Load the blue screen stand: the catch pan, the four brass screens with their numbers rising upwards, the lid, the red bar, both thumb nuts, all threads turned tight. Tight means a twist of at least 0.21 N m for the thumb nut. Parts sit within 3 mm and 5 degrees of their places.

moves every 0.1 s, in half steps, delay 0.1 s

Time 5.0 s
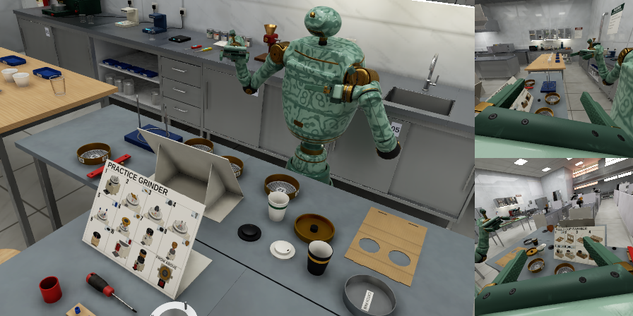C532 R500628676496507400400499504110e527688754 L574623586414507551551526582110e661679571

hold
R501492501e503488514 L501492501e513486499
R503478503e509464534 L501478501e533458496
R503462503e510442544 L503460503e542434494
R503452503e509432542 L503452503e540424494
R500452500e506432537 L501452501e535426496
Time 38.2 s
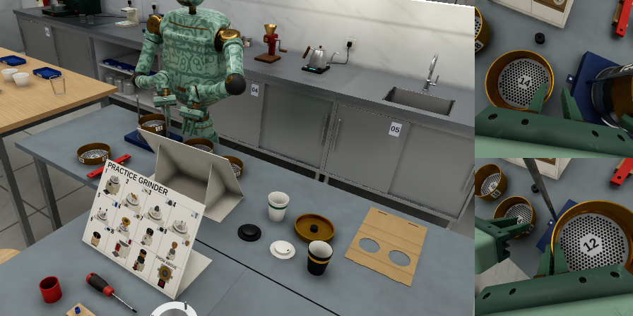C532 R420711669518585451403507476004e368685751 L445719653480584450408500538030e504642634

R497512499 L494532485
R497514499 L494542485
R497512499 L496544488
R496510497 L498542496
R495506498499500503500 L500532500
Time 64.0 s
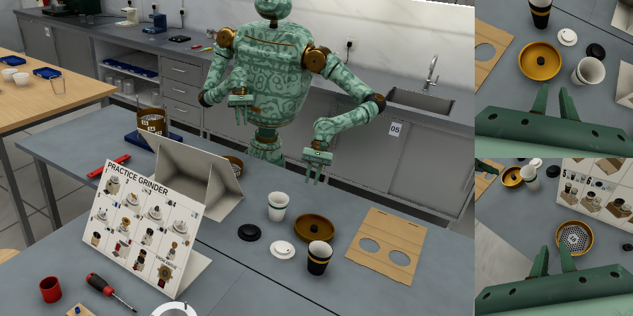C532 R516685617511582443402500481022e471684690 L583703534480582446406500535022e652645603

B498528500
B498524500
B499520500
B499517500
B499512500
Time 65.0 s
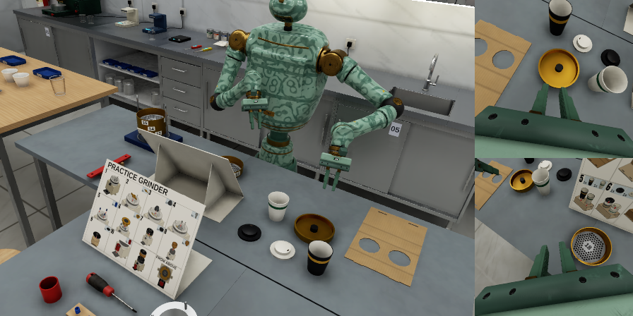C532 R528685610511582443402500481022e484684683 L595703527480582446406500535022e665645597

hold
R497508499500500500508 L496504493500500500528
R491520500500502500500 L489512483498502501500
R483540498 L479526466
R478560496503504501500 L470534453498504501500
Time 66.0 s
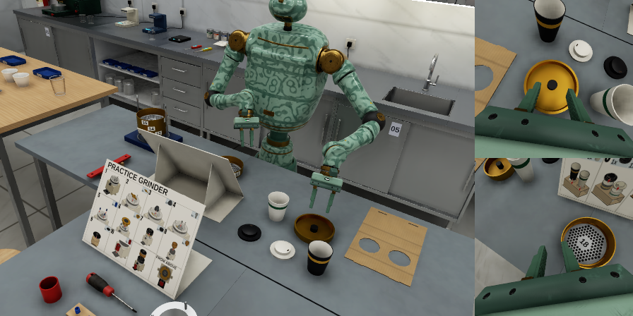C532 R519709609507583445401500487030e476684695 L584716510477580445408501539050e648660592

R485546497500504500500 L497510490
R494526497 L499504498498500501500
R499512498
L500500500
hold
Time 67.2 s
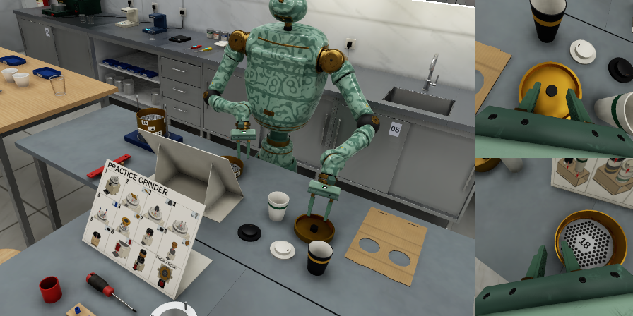C532 R516723606506583445401499488030e475684697 L582723506476580445408500540050e642663591

R500544496e510506501 L498544492
R500534500e506504503 L499530498
R501522502 L500518500
hold
L501502502
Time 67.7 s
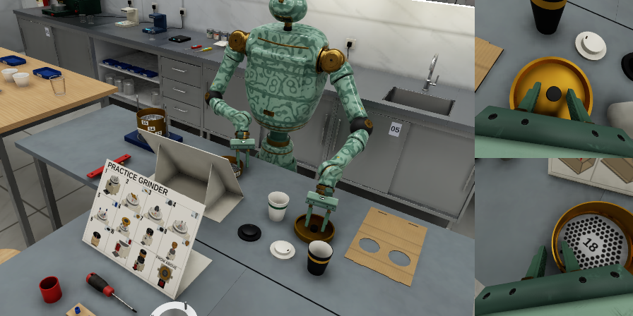C532 R516733604506583445401499488030e477685697 L582733504476580445408501540050e636666590

hold
R500500500502500499470 L500500500500500500460
L500498500500500500460
L500498500501500502460
L501498502500500500490
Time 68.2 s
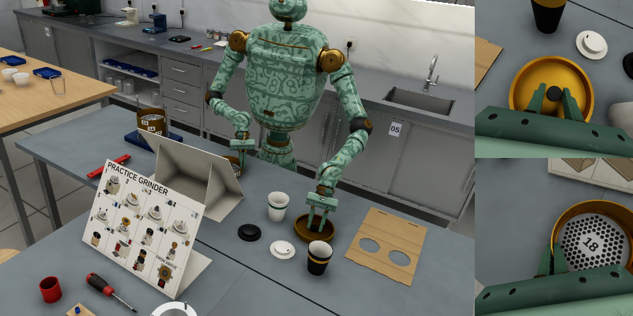C532 R516733604506584446401500488004e477685697 L582733504476580445408501540027e636666590

R501496502 L501496502500500500490
R501490502 L498490501500500500490
R498476501 L500476500
R498458501 L501460502
R496438502499502503500 L502438504e524484498
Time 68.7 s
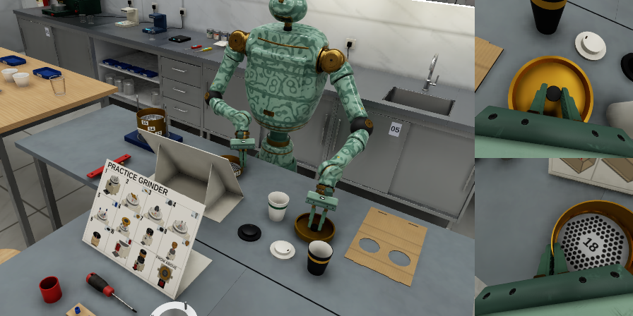C532 R516731604507584446401501488004e476685697 L582731504476580445408500540027e637666590

R494418501499504503500 L503418505e530478497
R488404502498504501500 L500406509
R479396502498506501500e493494483 L496404518
R468396504501506502500e491490480 L485414531
R459396504501506502500e486486474 L474432548
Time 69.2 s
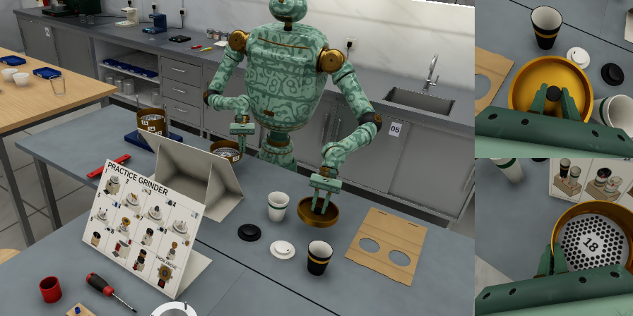C532 R513710605504584445400500492004e474683694 L582711506477580445408500539027e645659589

R453396505498506501500 L460450565
R450398504498508501500 L451468581
R449396503501508502500 L442476591
R451396502501506502500 L439482592
R453404501499504503500e457450455 L437484593e466536509
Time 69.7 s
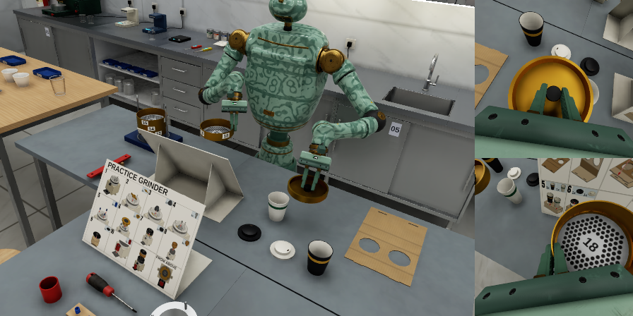C532 R502683606501584445400501499004e468677686 L571698524476580444408500539027e647658590

R459418500499504503500e458450464 L432484594
R469436501501504502500e462454473 L430486590
R479456500501504502500e472462481 L429486586
R489476501e484480491 L431490578
Re492492498 L440490566
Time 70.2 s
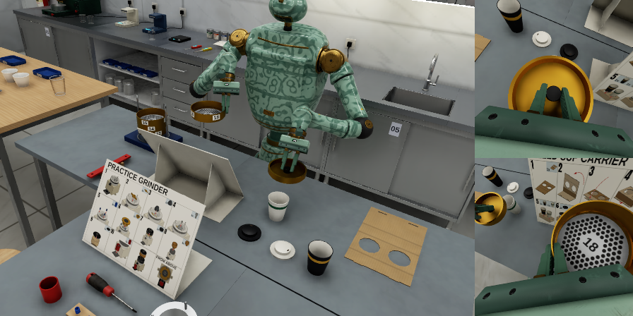C532 R492664605498584446400500503004e458665677 L552694549476580444408500539027e632671594

R500496500498500501500 L454492550
R500498500 L472494533
L485498519
L495498507
R501498502
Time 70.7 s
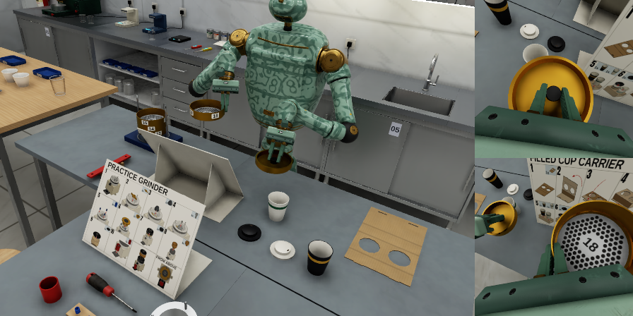C532 R492663605498584445400500503004e458665677 L543693558476580444408500539027e624675595

hold
hold
B500498500
B500493500
L499498503 B500485500
B500476500
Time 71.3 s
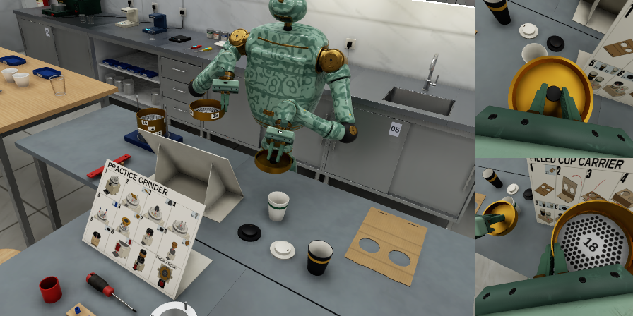C532 R491663606498584445400500503004e457665678 L543693559476580445408500539027e623675596

B500468500
B500462500
B500456501
B499450501
B499446500
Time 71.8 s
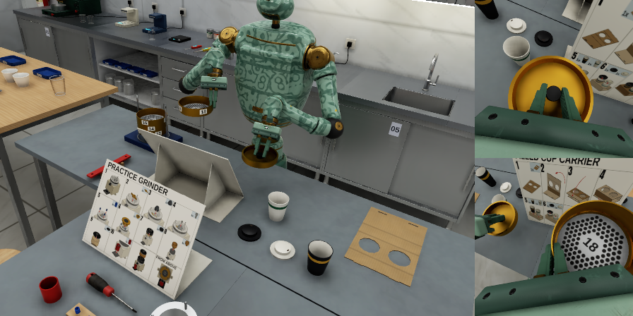C532 R475663617498584445400500503004e438665690 L526693570476580445408500539027e604675609

B500443500
B500440500
B500440501
B500441501
B500442500
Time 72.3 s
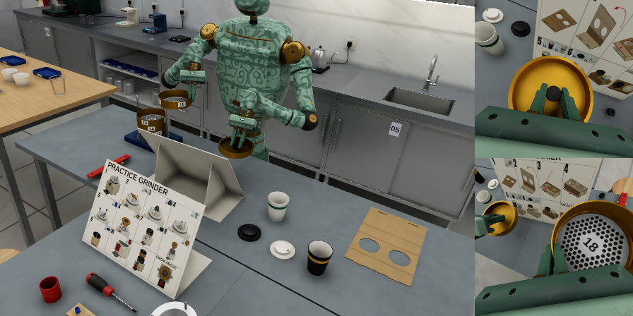C532 R449664633498584445400500503004e412665707 L500693587476580445408500539027e579675626

B499445500
B499448500
B500454500
B500459500
B500467501
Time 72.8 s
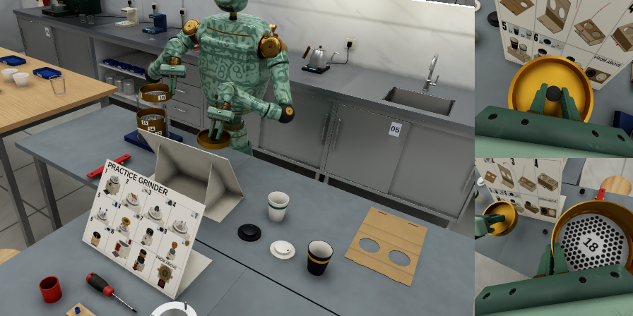C532 R428663648499584445400500503004e394665719 L480693601476580444408500539027e560675638

B500475500
B500482500
B500490500
hold
hold
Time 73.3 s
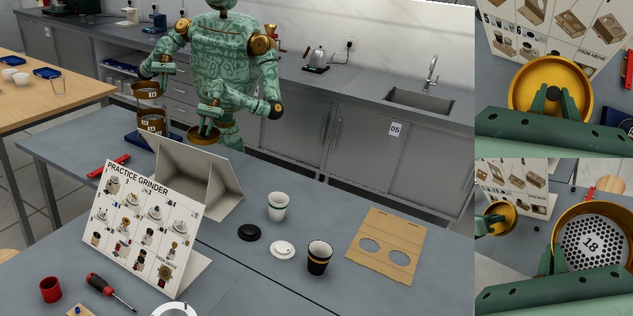C532 R418664654499584445400500503004e383665726 L469693607477580444408500539027e550675645

hold
hold
hold
hold
hold
